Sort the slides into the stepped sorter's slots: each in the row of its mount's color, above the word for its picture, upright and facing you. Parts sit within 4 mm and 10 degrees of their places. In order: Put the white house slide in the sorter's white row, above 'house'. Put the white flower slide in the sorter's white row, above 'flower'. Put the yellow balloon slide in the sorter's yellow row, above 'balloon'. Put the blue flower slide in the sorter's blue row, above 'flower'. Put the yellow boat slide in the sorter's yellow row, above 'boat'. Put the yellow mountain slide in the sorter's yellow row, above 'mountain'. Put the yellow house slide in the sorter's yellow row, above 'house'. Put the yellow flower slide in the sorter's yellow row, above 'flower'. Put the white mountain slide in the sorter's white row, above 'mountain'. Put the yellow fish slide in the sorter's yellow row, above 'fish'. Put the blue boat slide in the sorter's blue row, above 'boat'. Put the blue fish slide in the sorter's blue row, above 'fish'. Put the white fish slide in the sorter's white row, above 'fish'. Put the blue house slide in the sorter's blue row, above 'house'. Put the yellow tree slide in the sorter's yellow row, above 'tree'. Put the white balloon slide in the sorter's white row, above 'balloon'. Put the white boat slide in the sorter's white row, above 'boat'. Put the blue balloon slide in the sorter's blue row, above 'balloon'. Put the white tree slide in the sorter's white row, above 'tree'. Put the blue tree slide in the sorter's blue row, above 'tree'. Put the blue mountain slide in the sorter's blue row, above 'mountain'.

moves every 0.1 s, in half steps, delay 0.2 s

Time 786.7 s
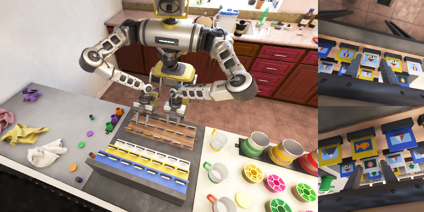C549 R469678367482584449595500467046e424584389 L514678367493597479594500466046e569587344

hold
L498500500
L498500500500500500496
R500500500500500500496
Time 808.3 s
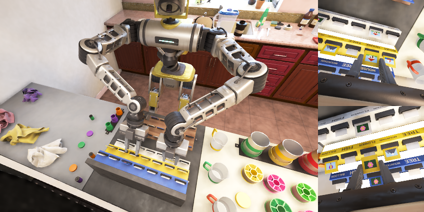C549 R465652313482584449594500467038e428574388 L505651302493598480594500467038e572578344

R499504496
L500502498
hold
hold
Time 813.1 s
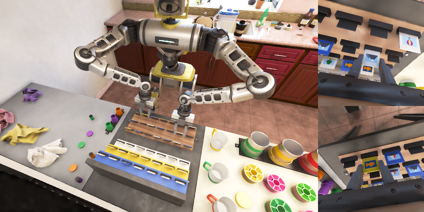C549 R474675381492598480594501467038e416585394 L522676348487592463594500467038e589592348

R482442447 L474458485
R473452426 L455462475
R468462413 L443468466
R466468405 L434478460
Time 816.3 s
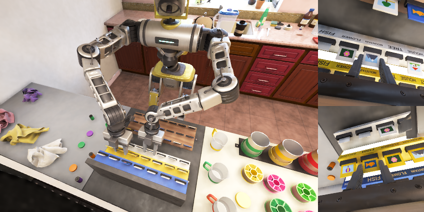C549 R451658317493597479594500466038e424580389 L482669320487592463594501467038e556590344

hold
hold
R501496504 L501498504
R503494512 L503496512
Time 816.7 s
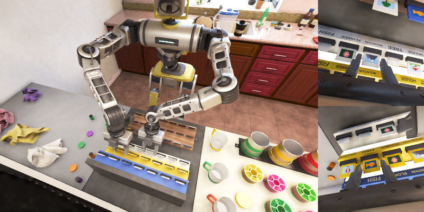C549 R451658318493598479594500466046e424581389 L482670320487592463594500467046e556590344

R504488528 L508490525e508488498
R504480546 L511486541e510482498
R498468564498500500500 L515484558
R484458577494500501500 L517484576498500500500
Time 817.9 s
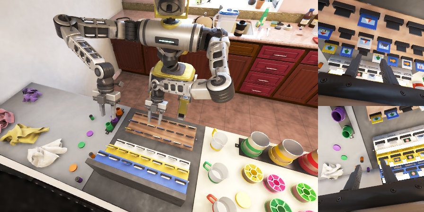C549 R434635353487591461594499467046e396563422 L488665363484589457594500466046e552590345

R446490543493500504500 L498542548
R462512531494500501500 L497544523
R478524519 L497538507
R490524508498500502500 L500528500
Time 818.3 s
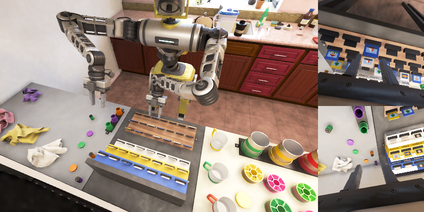C549 R421630364484588454594500467046e388566444 L487673376484588456594500467046e541598349

R497516503e497516503 L500516498
hold
hold
hold
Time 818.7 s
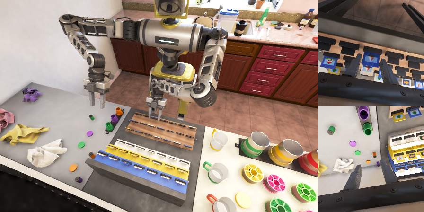C549 R419635366484587453595500467046e386570448 L487678376484588456594500467046e540602351

L500500500500500500489
hold
hold
hold
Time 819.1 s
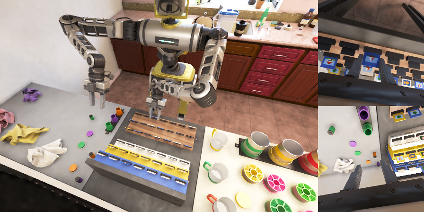C549 R419635366484587453595500467046e386571448 L487678376484588456594500466038e540602351

R502500500 L500498498500500500496
R508502498 L497490497
R520504496 L498478492
R537508490 L504460489e506468490
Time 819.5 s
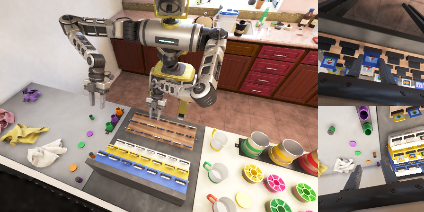C549 R419635366484587453594500467046e386570448 L487677376484589456594500466038e540602350

R556512485 L508442482e513454487
R576516481498500500500 L518436459
R591520476 L526438433
R599522474498500500500 L529448411
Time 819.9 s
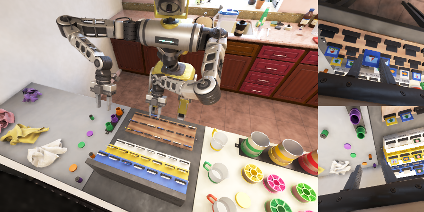C549 R429637364483587453594500467046e388569440 L488668373484588456594500466038e542596348

R601520473 L531460401e583448488
R601520475498500500500 L530466397e581452494
R603522475 L532468396
R601524473498500498500 L532468395
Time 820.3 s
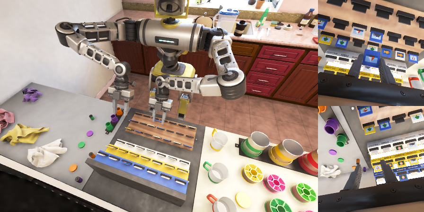C549 R450641358483586452594500467046e397568417 L494657354484589456594500466038e559584344

R601524473496500499500e588518419 L532468395
R599526474 L532470396
R598532472498500500500 L532470396
R594540473498500500500 L530470395
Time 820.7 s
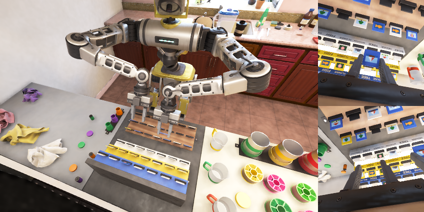C549 R472646352483585450594500467046e414572397 L501650331484589456594500466038e575577344

R592544473 L530468395e520482508
R586554473 L532468396
R575564471498500500500 L532468396
R557570473 L529474401
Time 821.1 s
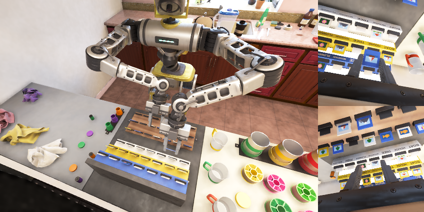C549 R492656346482585450594500466046e434580385 L507644308484589456594500467038e583573346

R538572479 L523480409
R519566483 L512492424498500498500
R508554488 L505502439
R501536494 L500510461
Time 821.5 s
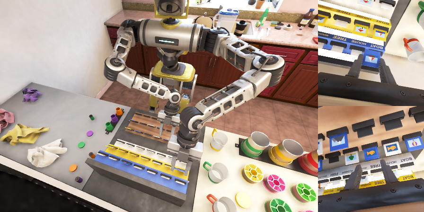C549 R504670340481584449594500466046e449591382 L513638287484588456594500467038e583573346

R499522496 L497508478
L498506490
hold
R498500500
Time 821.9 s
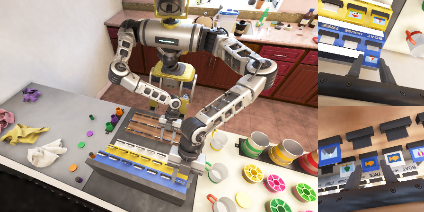C549 R504678339482584449594500466046e452597382 L513640280485588456594500467038e579576345

hold
hold
R500500500
L500506500502500500500
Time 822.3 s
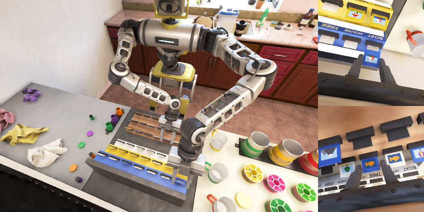C549 R504678339482584449594500466046e452597382 L513640280485588455594500467038e579576345

L500518502e496502499
L501524504e496502499
L501522506
L501516504
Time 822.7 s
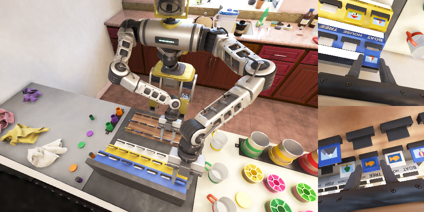C549 R504678339482584449594500466046e452597382 L513642280485589456594500467038e578577345

L502506502500498500500
hold
L500500500
hold
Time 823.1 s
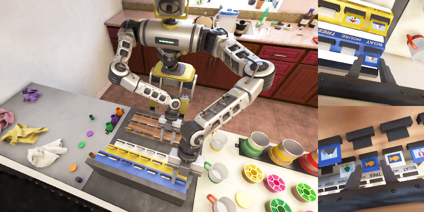C549 R504678339482584449594500466046e452597382 L513645281485589456595500467038e578577345

R500500500500500500489 L500500500500500500510
L500500500500500500508
hold
hold
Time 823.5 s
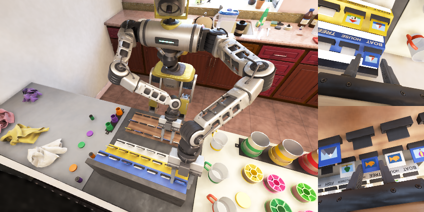C549 R504678339482584449594500466038e452597382 L513645281485589456595500467047e578577345

R498496498500500500496 L501500504
R497488497 L502498510
R494472493 L507496521
R490454490 L510496535
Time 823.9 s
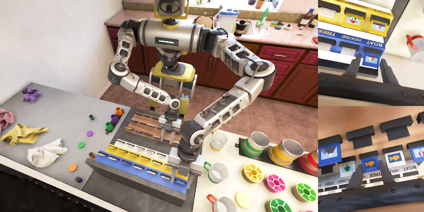C549 R504677339482584449594500466038e452597382 L513645281485589456595500467046e578577345

R478440484 L510502553
R457432473 L509510570
R437432465 L509522578498500500500
R425440459 L506530583497500503500e531504510
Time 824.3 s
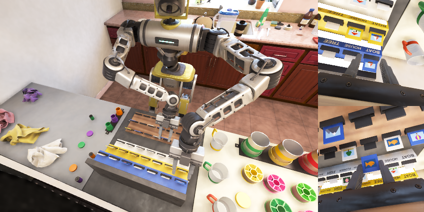C549 R500667336482584449594500467038e448591382 L515645290485589456595500467046e584576346

R420450454 L505538585497500503500e526510508
R415456451 L503540585494500501500e520514506
R413458452 L502542584494500501500e511524504
R413456452 L502540582495500503500e509526502
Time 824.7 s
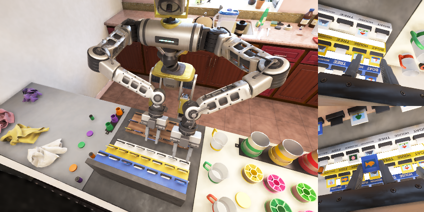C549 R483654327482584449594500466038e435581384 L517652308484587453595500467046e591577348

R413456452 L503546579497502503500
R415456451 L501550576496502501500
R418462453 L500558564496500501500
R424468453498498500500 L498558546
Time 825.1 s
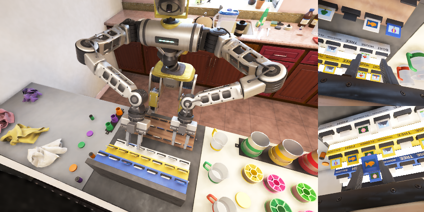C549 R465645317482584449594500466038e425575389 L518661326482585450594500467046e593583349

R437480457 L500554527e483534498
R454494459 L499546513e483524498
R470504466 L498536502
R485506477 L500524498
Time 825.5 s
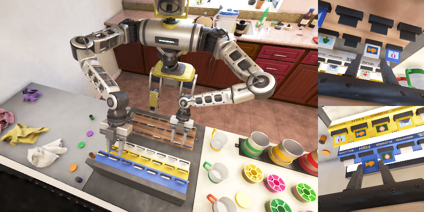C549 R449639307483584448595500467038e419574393 L517673334482584449594500467046e590592349

R493506489 L500512498
L500504500
R500502500
hold
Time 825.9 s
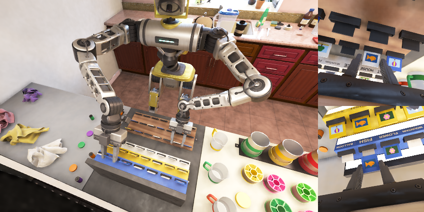C549 R446640303482584448595500467038e421576392 L517678334482584449594500467046e588595349

hold
R500512502502502500500
R502522502
R503526503
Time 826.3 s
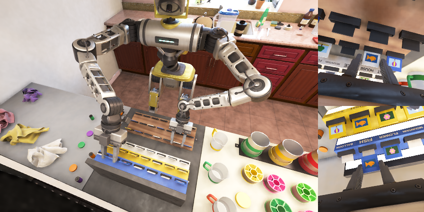C549 R446640303482584448594500467038e421576391 L517677334482584449594500467046e588595349

R501520506
R501510504
hold
R500500500
